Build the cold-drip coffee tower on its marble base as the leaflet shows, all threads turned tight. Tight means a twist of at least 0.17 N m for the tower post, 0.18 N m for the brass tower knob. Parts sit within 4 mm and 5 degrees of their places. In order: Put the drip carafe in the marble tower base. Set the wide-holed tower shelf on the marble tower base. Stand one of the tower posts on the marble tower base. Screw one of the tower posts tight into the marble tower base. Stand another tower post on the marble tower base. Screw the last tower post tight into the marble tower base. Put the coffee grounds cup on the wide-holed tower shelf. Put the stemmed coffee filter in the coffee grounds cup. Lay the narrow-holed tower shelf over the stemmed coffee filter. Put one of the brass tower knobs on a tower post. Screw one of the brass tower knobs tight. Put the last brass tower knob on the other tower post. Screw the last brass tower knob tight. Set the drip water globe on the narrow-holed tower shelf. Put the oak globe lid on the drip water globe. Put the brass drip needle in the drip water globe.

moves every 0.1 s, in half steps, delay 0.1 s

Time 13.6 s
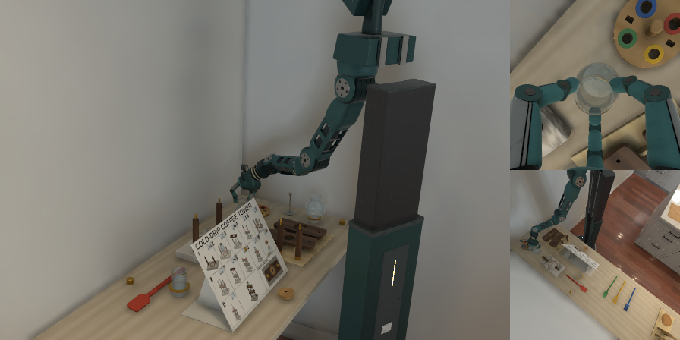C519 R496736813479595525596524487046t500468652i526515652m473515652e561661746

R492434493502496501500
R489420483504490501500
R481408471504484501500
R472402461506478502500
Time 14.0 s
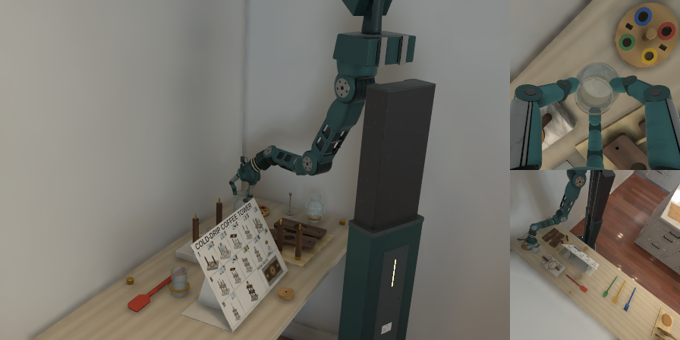C519 R495722811478594525597525492046t500468652i526515652m473515652e563664741

R466404455506474502500
R465406452507472503500
R462410449506470502500
R461412446505470504500
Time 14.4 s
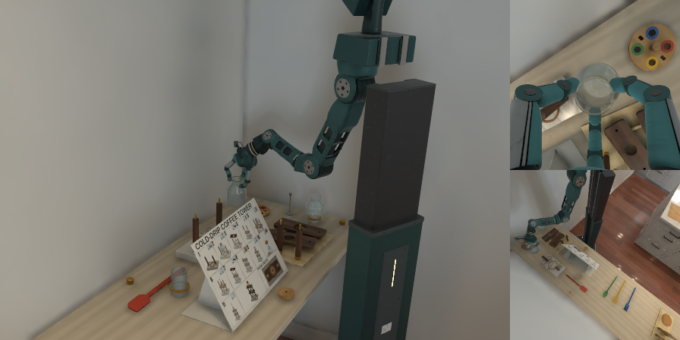C519 R488702801472593525596526511046t500468652i526515652m473515652e562664738

R458414441501472503500m516492494
R458420437499474502500m516492494
R453436428496474500500m516492494
R450454419494474498500i484492494m516492494
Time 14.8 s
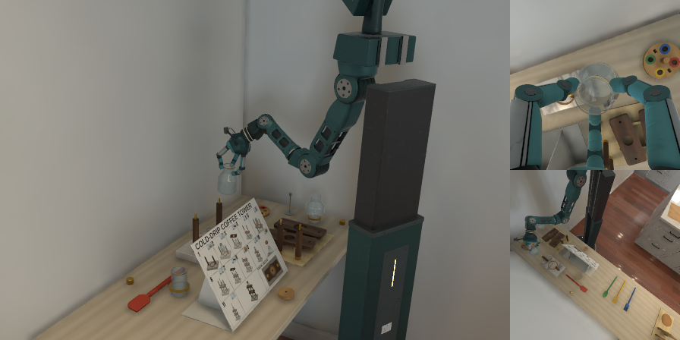C519 R479686788466592520591527530046t500468652i526515652m473515652e557663739

R447472411495472496500i484492494m516493494
R445492408494470493500i484492494m516493494
R450520412494470493500i484492494m516493494
R457546423496474494500i484492494m516493494
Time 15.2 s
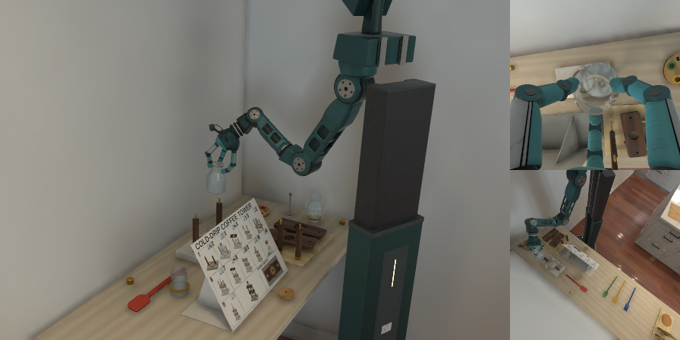C519 R468681770466594509584526547046t500468652i526515652m473515652e550660737

R467572440498480495500i484492494m516493494
R477586459497486497500i484492494m516493494
R490584477498492499500i484492494m516493494
R495572490500496500500i484492494m516493494
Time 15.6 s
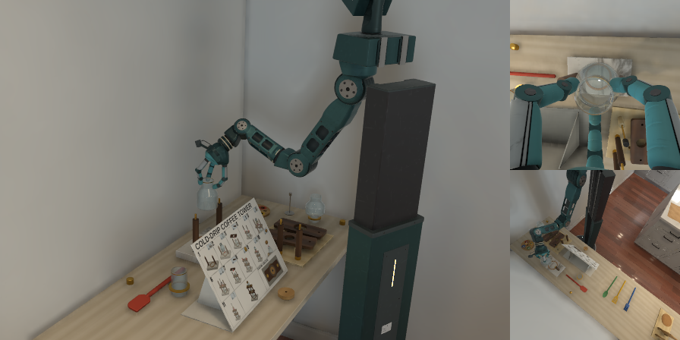C519 R462697758469595503578524557046t500468652i526515652m473515652e549661733

R500554496500498500500i484492494m516493494
R501538498i484492494m516493494
R500518500i484492494m516493494
Ri484492494m516493494
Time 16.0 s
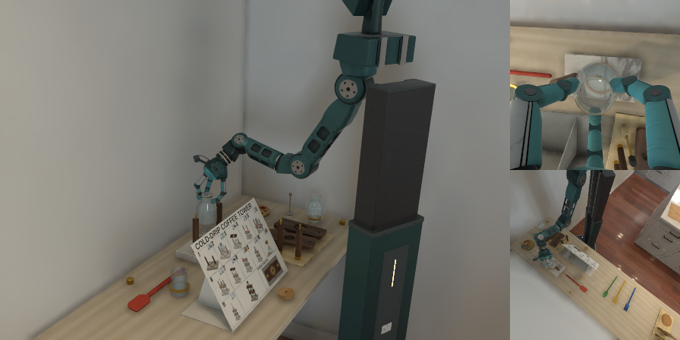C519 R462707757469595503578523558046t500468652i526515652m473515652e549662732

Ri484492494m517494494
R502498501i484492494m517494494
Ri483492494m517494494
Ri483492494m517494494
R503510499i483492494m517494494
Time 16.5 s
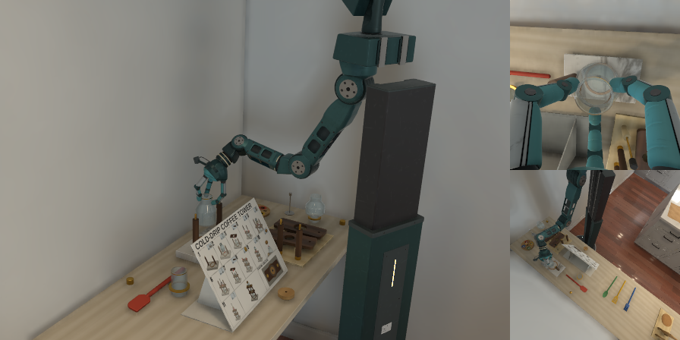C519 R462708758469595503578524558046t500468652i526515652m473515652e550662732

R505532498498500499500i483492493m517494494
R508554495496500499500i483492493m517494494
R508562495494500498500i483492493m517494494
R508560497i483493493m517494494
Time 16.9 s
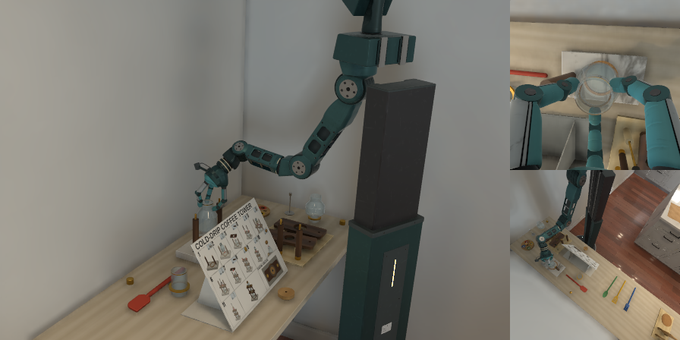C519 R463717757470595500578524558046t500468652i526515652m473515652e550662732

R504552500i483493494m517494494
R503540499i483493494m517494494
R500528500i483493494m517494494
R500520500i483493493m517494494
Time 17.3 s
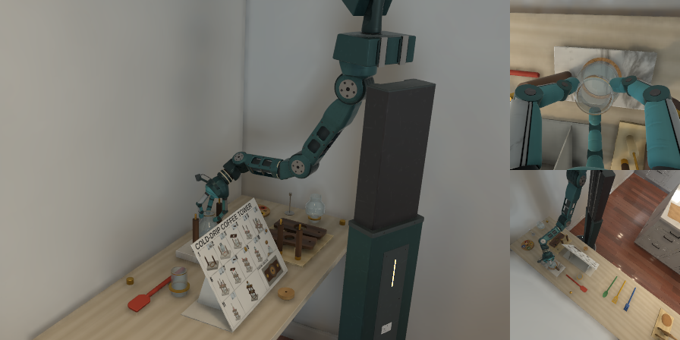C519 R463726756471596500578524558046t500468652i526515652m473515652e549661733

R500516500i483493493m517495494
R502510501i483493493m517495494
R503504499i483493494m517495494
R503502499i484493494m517495494
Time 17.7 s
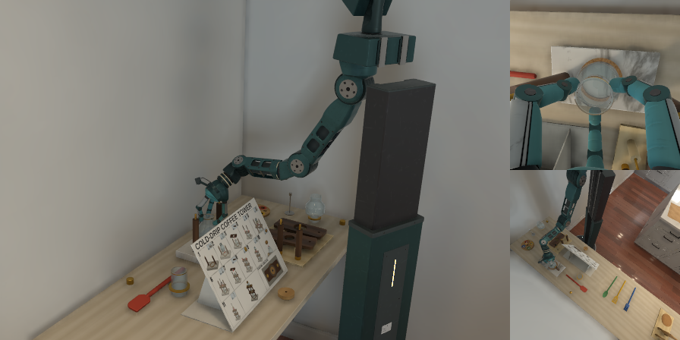C519 R463728756470595500578524558046t500468652i526515652m473515652e549661733

Ri484493494m517495494
Ri483493494m517495494
Rt500506498i491496497m509497497
R499502502t500501500i499500500m501500500
Rt500499500i501500500m499500500
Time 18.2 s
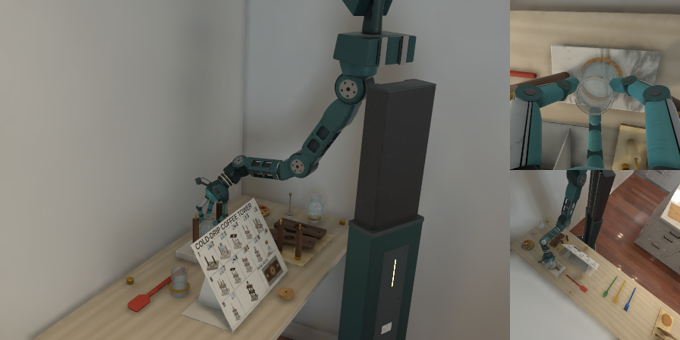C519 R463728756470595500578524558047t500467652i527515652m473516652e549661733

Rt500499500i501501500m499501500
Rt500498500i502501500m498501500
Rt500498500i502501500m498501500
Rt500492500i508504500m493504500
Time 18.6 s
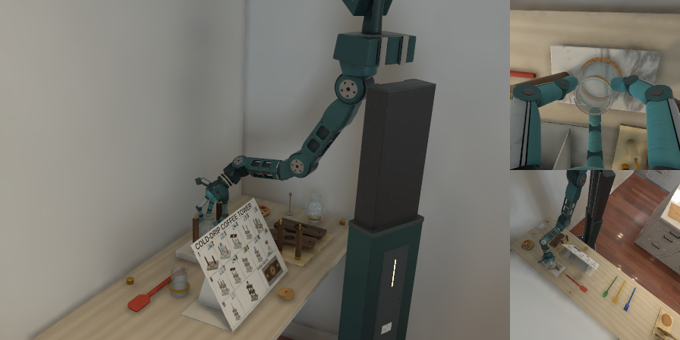C519 R463729756470596500578524558052t500465652i529517652m471517652e549661733

R500500500m493504500
Rt500495500
Ri503502500
R500488500
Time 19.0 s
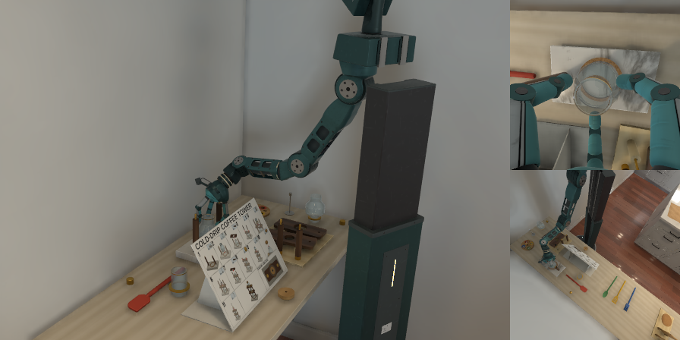C519 R463729756470596500578524558067t500458652i536521652m464521652e549661733

R500466500
R500440500
R500422500
R504420501500498500500t500494500i505503500m495503500
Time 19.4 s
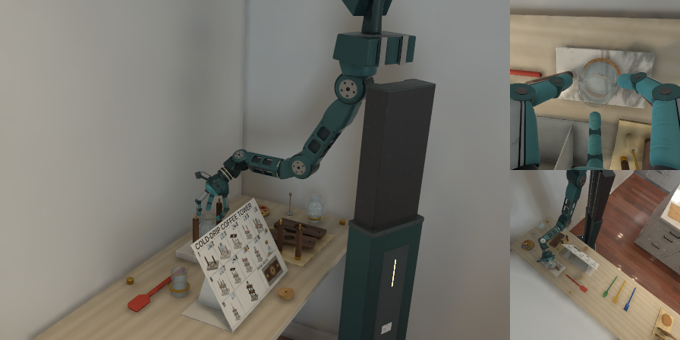C519 R463718757470595500578524558068t500458652i536521652m464521652e550662732

R509432505t500489500i510506500m490506500
R526448516504498501500t500484500i514508500m486508500
R552462533507496503500t500483500i516509500m484509500
R574478546511494504500t500482500i516509500m484509500
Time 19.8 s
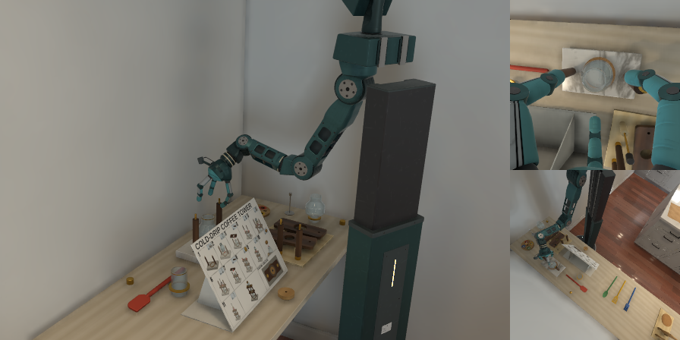C519 R469706760469595502576524560099t500441653i550529652m450529652e554664732

R587492557514494503500t500487500i512507500m488507500
R591504559516492502500
R591514559517490500500
R588526555518488498500
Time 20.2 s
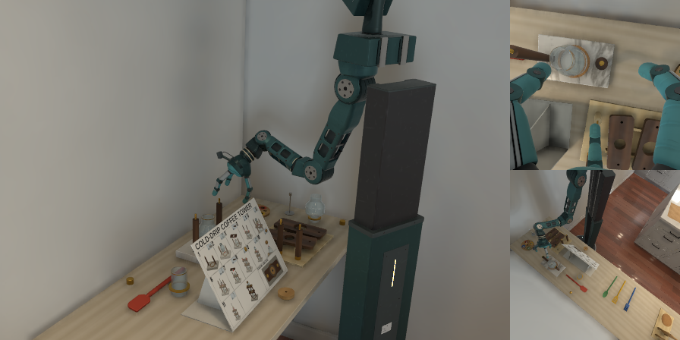C519 R487706772466594510572519567126t500429653i561535652m439535653e565667731

R583538556517486494500
R577550556517486489500
R566562556515488489500
R557570558511494489500
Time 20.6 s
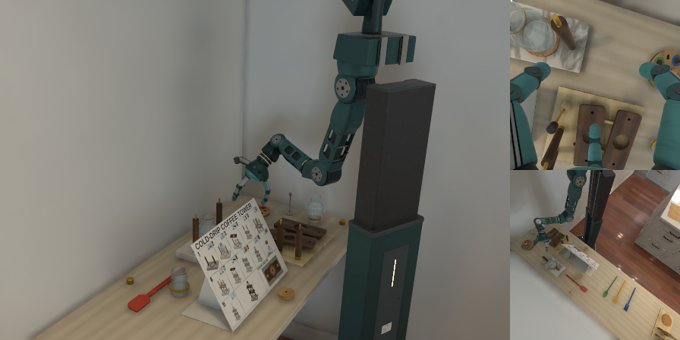C519 R503716784470593518566507575126t500429653i562536652m438536653e570668732

R551572563508500490500
R555570564506504490500
R562566561504504489500
R575554550501502487500
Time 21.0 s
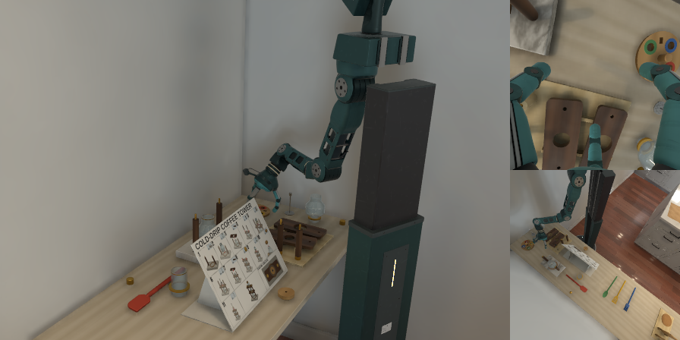C519 R515731797476595523567499574126t500429653i562536652m438536653e571666739

R587542536496498481500
R598526519493492478500
R606514504487486478500
R606506492485484479500
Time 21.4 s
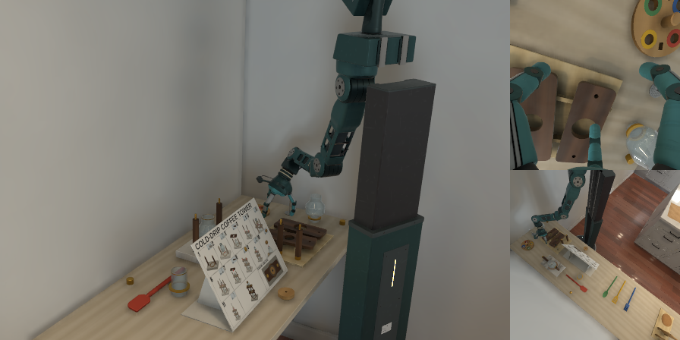C519 R535737801488598517562494578126t500429653i562536652m438536652e574665744

R602504486482484480500
R591508481481484482500
R576512482484488487500
R554518487487492491500
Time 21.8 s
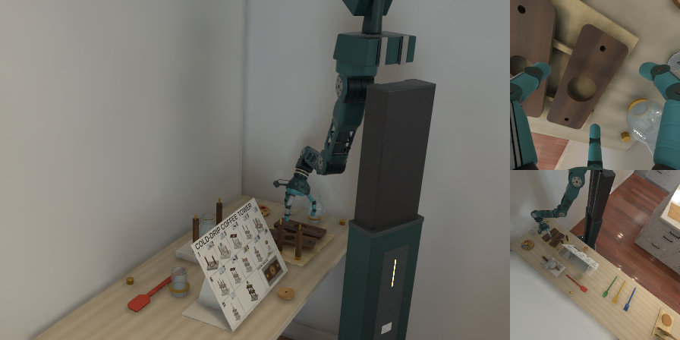C519 R555739797498600504553498585126t500429653i562536652m438536652e577664748

R533524491491494495500
R515520495
R505510498
hold
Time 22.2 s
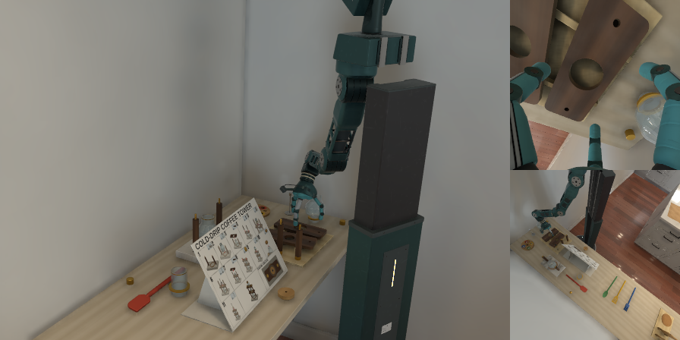C519 R559743796500600500550500586126t500429653i562536652m438536652e578663750

hold
R496516500
R493532502
R495538502
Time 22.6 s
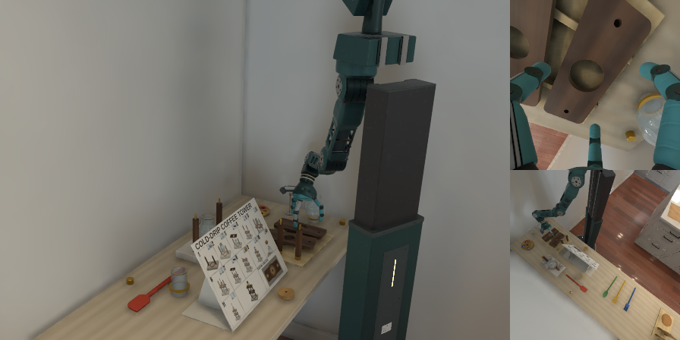C519 R559746796500600500551500586126t500429653i562536652m438536652e577662752

R497534501
R500528500
R500522500
R500512500
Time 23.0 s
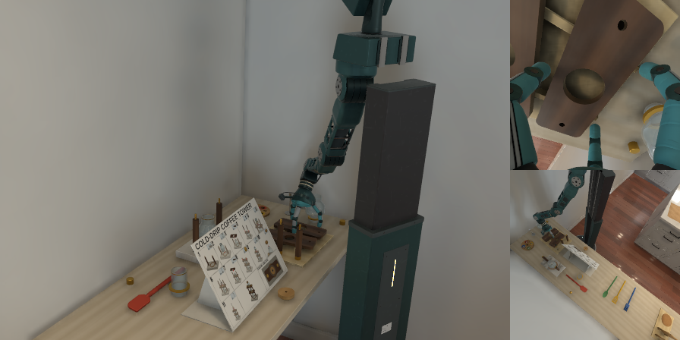C519 R558752796500600500551500586126t500429653i562536652m438536652e577659757

hold
R500500500
R500500500498502499500t500505500i497499500m502499500
Rt500507500i496497500m504498500
R500500500i495497500m504498500
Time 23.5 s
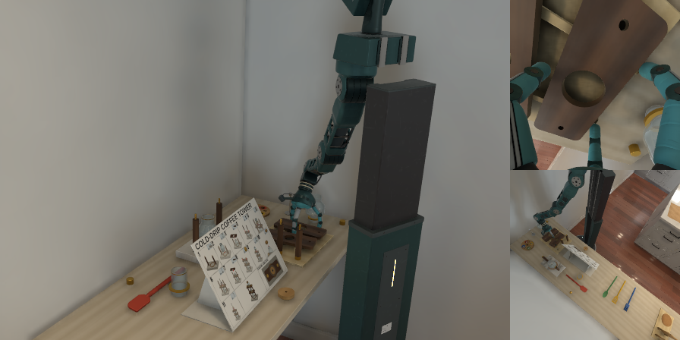C519 R558753796501600500551500586123t500431653i560535652m439535652e576658758

Rt500502500i495497500m504497500
Rt500496500i495497500m504497500
Ri499500500m505497500
Rm505497500
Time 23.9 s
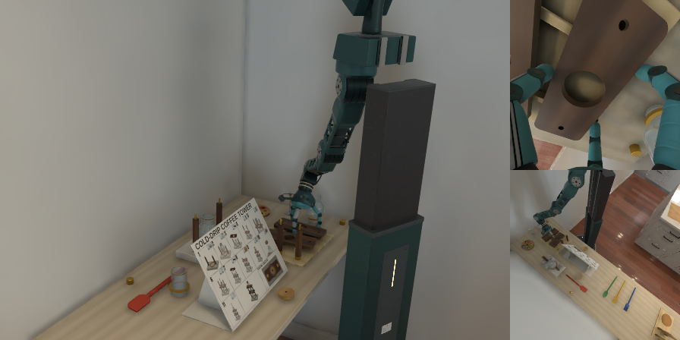C519 R558753796500600500551500586116t500431653i557533652m444532652e576658758

Rm505497500
Rm505497500
Rm505497500
Rm505497500
Rm505497500
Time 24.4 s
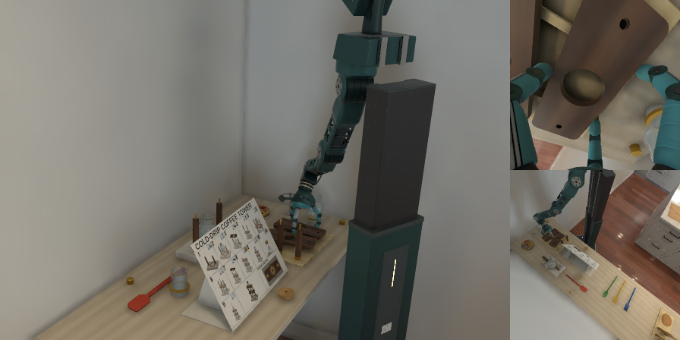C519 R558753796501600499551500586112t500430653i558533652m451528652e576658758

Rm505497500
Rt500512501i488493501m510494500
Rt500522500i476486500m521488497
Rt500529499i466480497m529483494
hold
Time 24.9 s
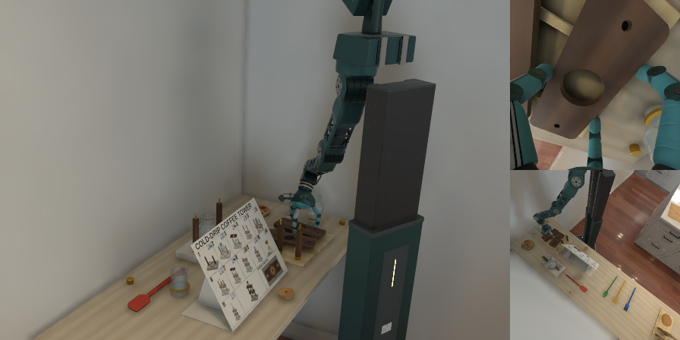C519 R558753797500600500551500586103t500433653i554531653m456525652e576658758

Ri475485497
Ri484490498m522486494
Ri486491498m521486494
Ri486491498m521485494
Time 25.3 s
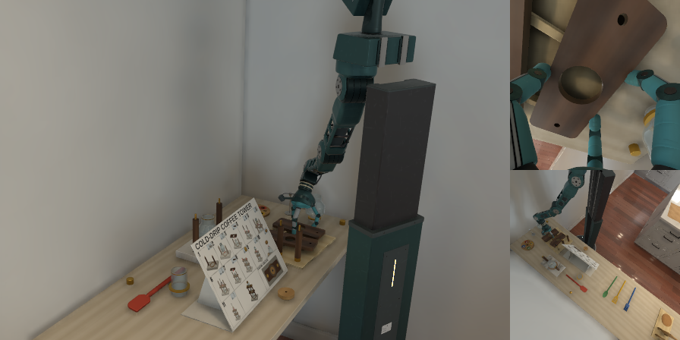C519 R558753797500600500551500586096t500430652i545526653m459523652e576658758

Ri486490498m521484494
Ri487490498m520483494
Ri487489498m520483494
R500498500i487489498m519482494
R500480500i487489498m519481493
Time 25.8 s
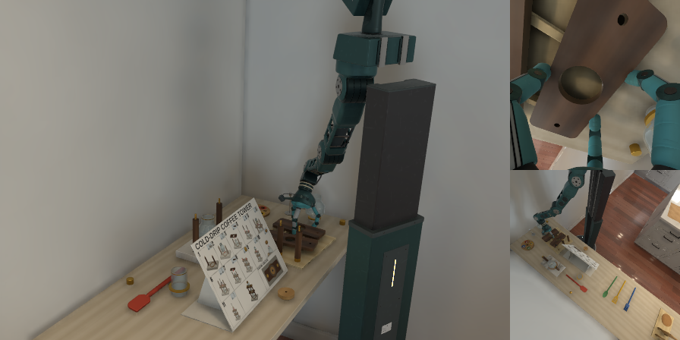C519 R558753796500600500551500586095t500430652i544526653m459523652e576658758

R500460500i488488498m518480493
R499442504506510502500t499530499i488488498m518480493
R496434505509520504500t499530499i489488498m517479494
R496438505512528507500t499530499i490488498m516479494
